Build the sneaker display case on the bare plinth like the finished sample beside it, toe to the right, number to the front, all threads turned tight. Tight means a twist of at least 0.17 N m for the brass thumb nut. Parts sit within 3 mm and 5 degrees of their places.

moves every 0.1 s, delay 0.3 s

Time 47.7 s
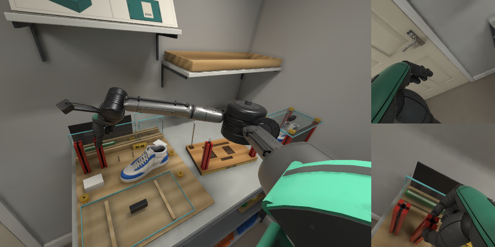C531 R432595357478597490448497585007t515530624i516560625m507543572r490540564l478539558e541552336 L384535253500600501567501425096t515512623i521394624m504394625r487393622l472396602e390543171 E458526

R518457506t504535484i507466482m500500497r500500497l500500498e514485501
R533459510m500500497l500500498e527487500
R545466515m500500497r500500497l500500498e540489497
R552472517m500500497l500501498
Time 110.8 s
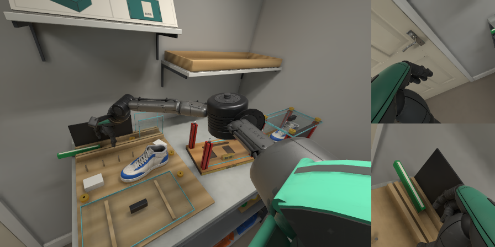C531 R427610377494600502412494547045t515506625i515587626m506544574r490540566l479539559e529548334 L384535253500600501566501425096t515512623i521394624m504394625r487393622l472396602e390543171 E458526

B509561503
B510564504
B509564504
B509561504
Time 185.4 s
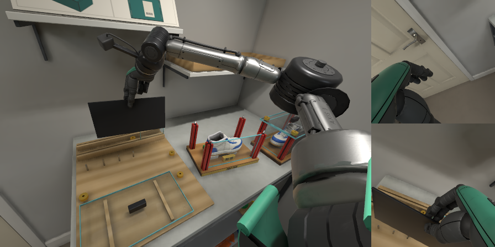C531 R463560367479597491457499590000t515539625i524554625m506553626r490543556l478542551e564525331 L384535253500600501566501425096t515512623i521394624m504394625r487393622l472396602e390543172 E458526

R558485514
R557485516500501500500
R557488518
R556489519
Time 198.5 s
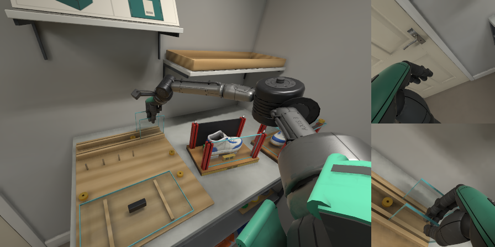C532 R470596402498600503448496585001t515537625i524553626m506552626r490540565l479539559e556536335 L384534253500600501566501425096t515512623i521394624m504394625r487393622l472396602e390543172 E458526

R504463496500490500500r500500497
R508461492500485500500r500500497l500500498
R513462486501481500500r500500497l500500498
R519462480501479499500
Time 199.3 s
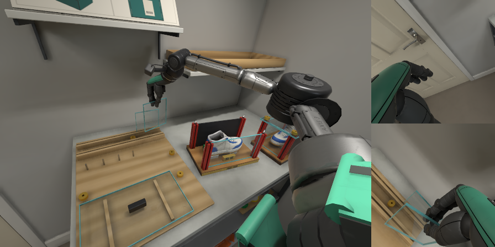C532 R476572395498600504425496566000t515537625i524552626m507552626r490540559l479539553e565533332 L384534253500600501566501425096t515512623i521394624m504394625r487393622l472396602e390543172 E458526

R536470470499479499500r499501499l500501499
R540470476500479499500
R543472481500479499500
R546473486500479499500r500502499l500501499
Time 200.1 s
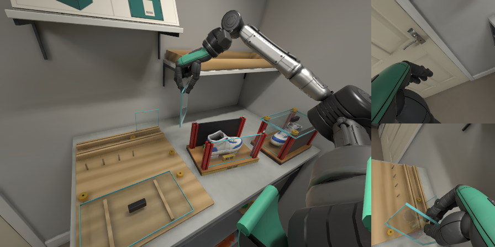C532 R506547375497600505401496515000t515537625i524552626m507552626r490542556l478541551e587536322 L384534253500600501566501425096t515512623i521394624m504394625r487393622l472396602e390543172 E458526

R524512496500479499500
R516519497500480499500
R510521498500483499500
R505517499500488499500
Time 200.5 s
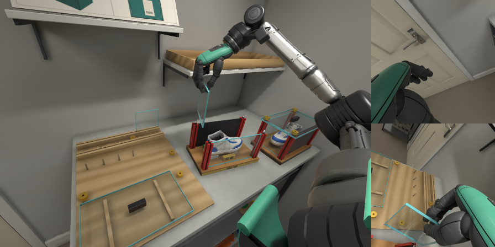C532 R520545373496600504401497486000t515537625i524552626m507552626r490543556l478542551e590537320 L384534253500600501566501425096t515512623i521394624m504394625r487393622l472396602e390543172 E458526

R502510500500493499500
R501504500
hold
R500500499
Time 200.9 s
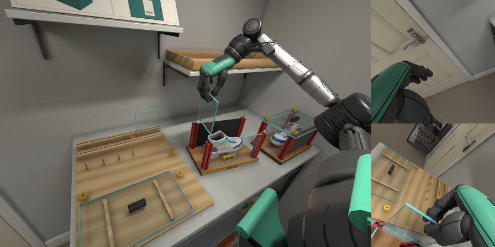C532 R524553372496600504406497466000t515537625i524552626m507552626r490543556l478542551e590539319 L384534253500600501566501425096t515512623i521394624m504394625r487393622l472396602e390543172 E458526

Rt502512496
hold
R501501501499500502500
R501503502499500503500
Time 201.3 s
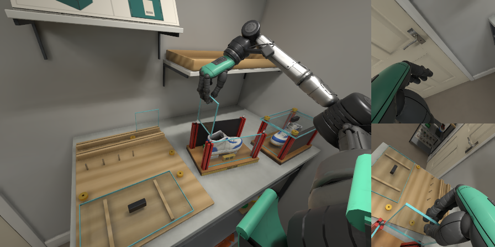C532 R524554372496600504407498464000t515537625i524552626m507552626r490543556l478542551e590539320 L384534253500600501566501425096t515512623i521394624m504394625r487393622l472396602e390543172 E458526

R501508502
R500512501
R499513500
R499511500
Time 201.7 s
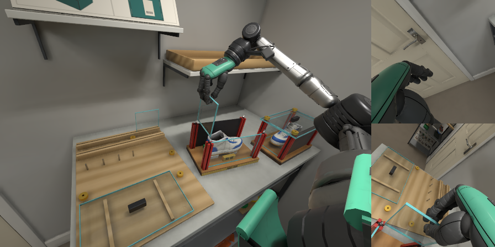C532 R524554372494600503407495465000t516537625i524552626m507552626r490543556l478542551e590539319 L384534253500600501566501425096t515512623i521394624m504394625r487393622l472396602e390543172 E458526

R500508499
R501505498
R501504499499500500500
R500505501498500500500
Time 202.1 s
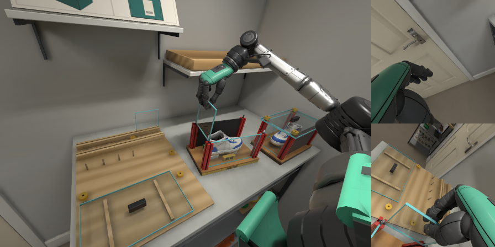C532 R524560373494600503407495465000t516537625i524552626m507552626r490543556l478542551e591540319 L384534253500600501566501425096t515512623i521394624m504394625r487393622l472396602e390543172 E458526

R499506503497500499500
R498506503497500499500
R498505503498500499500
R499504503498500499500
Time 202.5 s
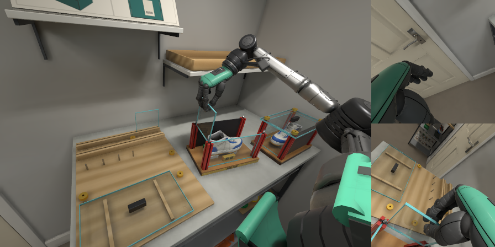C532 R524562372494600501407494465000t516537625i524552626m507552626r490543556l478542551e592541318 L384534253500600501566501425096t515512623i521394624m504394625r487393622l472396602e390543172 E458526

hold
R500500501
hold
hold
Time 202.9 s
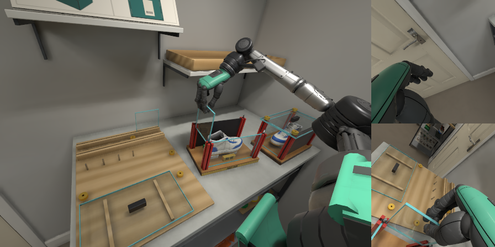C532 R523564374495600497407495465000t516537625i524552626m507552626r490543556l478542551e590540320 L384534253500600501566501425096t515512623i521394624m504394625r487393622l472396602e390543172 E458526

hold
R500507500
R500517500
R500533500
R500545500
R501550499
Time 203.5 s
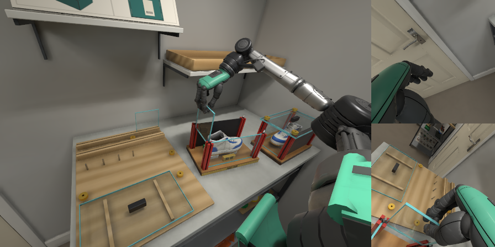C532 R523565374495600497407495465000t516537625i524552626m507552626r490543556l478542551e590540320 L384534253500600501566501425096t515512623i521394624m504394625r487393622l472396602e390543172 E458526

R501547499
R500535499
R500524500
R500514500
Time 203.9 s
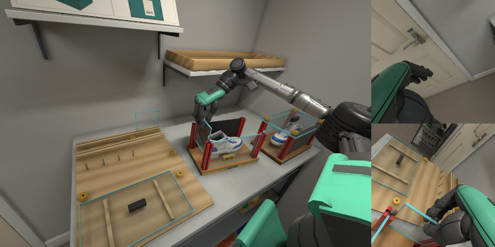C532 R523581374495600497407495465000t516537625i524552626m507552626r490543556l478542551e592543318 L384534253500600501566501425096t515512623i521394624m504394625r487393622l472396602e390543172 E458526

R501510500
R500504500
hold
hold
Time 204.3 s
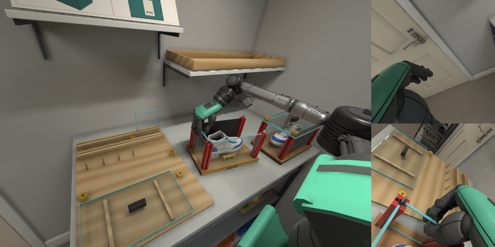C532 R523592374495600497407495465000t516537625i524552626m507552626r490543556l478542551e593544318 L384534253500600501566501425096t515512623i521394624m504394625r487393622l472396602e390543172 E458526

hold
R500500500
hold
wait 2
R500500500
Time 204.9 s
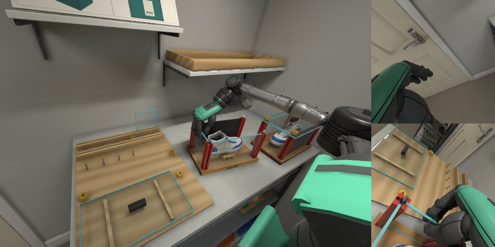C532 R523593374495600497407494465000t516537625i524552626m507552626r490543556l478542551e593544318 L384534253500600501566501425096t515512623i521394624m504394625r487393622l472396602e390543172 E458526

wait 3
Rt501509497i498496498m499496498
R500501500t500503499i499499499m500499499
R501502500t500499500i500501500m500501500
Rt500499500i501501500m500501500
Rt500498500i500502500m500502500
Rt500498500i500503500m500503500
Rt500494500i500508500m500508500r500499502l500499501
Rt500491500i500512500m500512500r500498504l500498504
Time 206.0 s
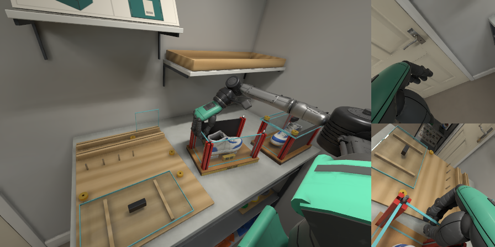C532 R524593374495600497407495465003t515536625i524553626m507553626r490543556l478542551e593544318 L384534253500600501566501425096t515512623i521394624m504394625r487393622l472396602e390543172 E458526

Rt500494500i500509500r500499503l501497504
Rm499505500r500499506l501499505
hold
Rl500500502
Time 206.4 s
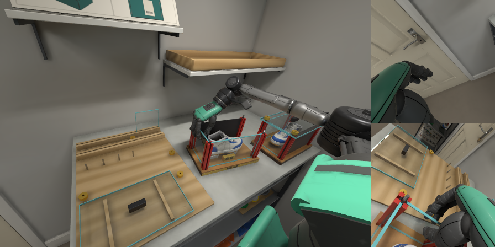C532 R524593374495600497407495465015t515531625i524560626m507560626r490542558l478541552e593544318 L384534253500600501566501425096t515512623i521394624m504394625r487393622l472396602e390543172 E458526

Rt500501500r500500502l500500502
Rr500500502
R500499500r500500502
Rl501500502
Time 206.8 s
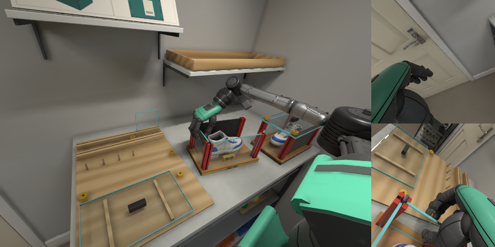C532 R524593374495600497407495465023t515528625i524565626m506565626r490541564l478539558e593544318 L384534253500600501566501425096t515512623i521394624m504394625r487393622l472396602e390543172 E458526

R500497500r500499501
R500490500
R499481500500501500500
R497472500502506499500
R495467500504512498500
R490466502506516497500
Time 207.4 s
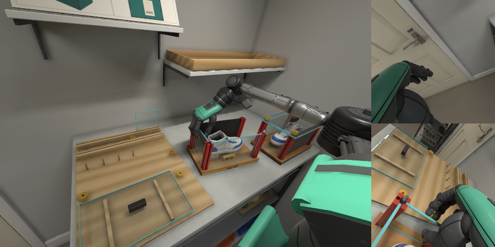C532 R524592374495600497407495465022t515528625i524565626m506565626r490540566l479539560e593544318 L384534253500600501566501425096t515512623i521394624m504394625r487393622l472396602e390543172 E458526

R484467504507518497500
R476471507507520497500
R468476510507520498500
R460482513507519497500
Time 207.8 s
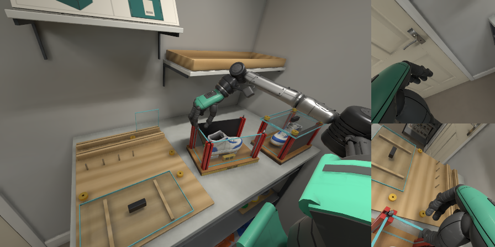C532 R522580374498600502403498478022t515528625i524565626m506565626r490540566l479539560e594543316 L384534253500600501566501425096t515512623i521394624m504394625r487393622l472396602e390543172 E458526

R454487515507519497500
R448492517508520497500
R445497520508520498500e463489524
R447503526508519498500e458486523
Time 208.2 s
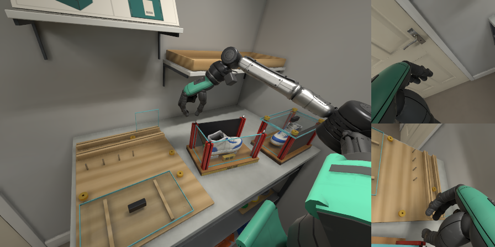C532 R510570379504599512400503505022t515528625i524565626m506565626r490540566l479539560e591541319 L384534253500600501566501425096t515512623i521394624m504394625r487393622l472396602e390543172 E458526

R453506532508519497500
R458510537508520497500
R461512540508520497500
R463515541508520497500
